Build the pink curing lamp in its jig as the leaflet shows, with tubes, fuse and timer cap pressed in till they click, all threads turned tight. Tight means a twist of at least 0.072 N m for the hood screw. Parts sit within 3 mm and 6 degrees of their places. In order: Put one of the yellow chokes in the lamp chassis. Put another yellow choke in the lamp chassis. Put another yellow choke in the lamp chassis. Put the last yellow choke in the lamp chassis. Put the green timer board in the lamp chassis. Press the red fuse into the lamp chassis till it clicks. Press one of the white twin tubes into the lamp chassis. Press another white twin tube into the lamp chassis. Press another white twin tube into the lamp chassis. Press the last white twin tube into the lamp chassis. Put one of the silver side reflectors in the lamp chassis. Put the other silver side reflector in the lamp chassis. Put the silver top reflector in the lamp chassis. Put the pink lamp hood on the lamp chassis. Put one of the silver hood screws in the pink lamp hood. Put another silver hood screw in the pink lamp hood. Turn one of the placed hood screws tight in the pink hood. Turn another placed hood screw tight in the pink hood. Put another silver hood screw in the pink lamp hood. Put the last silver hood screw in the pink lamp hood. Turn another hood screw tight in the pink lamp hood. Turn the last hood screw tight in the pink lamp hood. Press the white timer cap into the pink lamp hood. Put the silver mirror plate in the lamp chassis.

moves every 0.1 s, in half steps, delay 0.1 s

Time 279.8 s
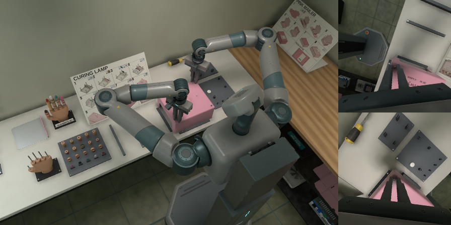C555 R552836542500600500597500478015e636761552 L527836475500600499404500527015e446771454

R501498499500364500500e499512501 L500498497500364500500e497484494
R500498497500364500500 L500498497500364500500
R500498497500364500500 L501498499500364500500e498482496
R501500499500364500500 L501498499500364500500
R501498499500364500500 L501500499500364500500
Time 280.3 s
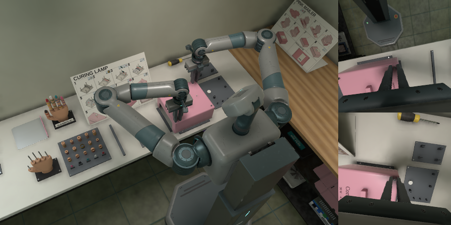C555 R552836542501600500577499564015e636763552 L527836475500600500420500440015e445767453

R501498499499366501500e499512501 L501500499499364499500e501486496
R500498497499366501500 L501498499499364499500
R501498499500364500500 L500498497499364501500
R501498499500364500500 L500498497499366501500
R501498499500364500500e496510502 L501498499499366501500e500484497
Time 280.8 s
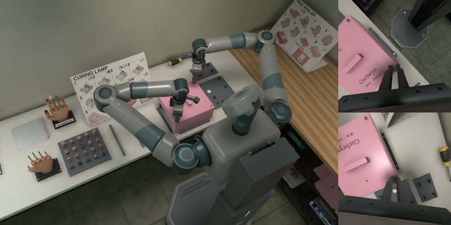C555 R552836542500600500477500597015e636766553 L527836475500600499519499402015e446764453

R501498499500364500500 L501498499500364500500
R500498497500364500500 L501498499500364500500
R500498497500364500500 L500500497500364500500e500484494
R500498497500364500500 L500498497499364501500
R501498499500366500500 L501498499499364501500
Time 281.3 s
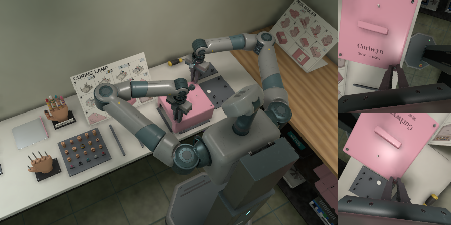C555 R552836542500600500409500541015e636768553 L527836475501600499589499455015e446760452

R501498499500366500500e494508500 L501498499499364501500
R501498499500364500500 L501498499501366501500e503482497
R500498497500364500500 L500498497501366501500
R500498497500364500500 L500498497500364500500
R501500499500364500500 L501500499499364501500e501482499
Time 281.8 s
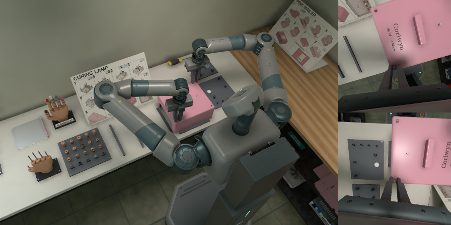C555 R552836542500600500423500436015e636770553 L527836475501600500580499560015e446757452

R500500500500364500500 L501498499499364501500
R500498500500372500500 L501498499499372501500
R501498499500410500500e497502500 L501498499500410500500
L500498497500452500500
R500498497
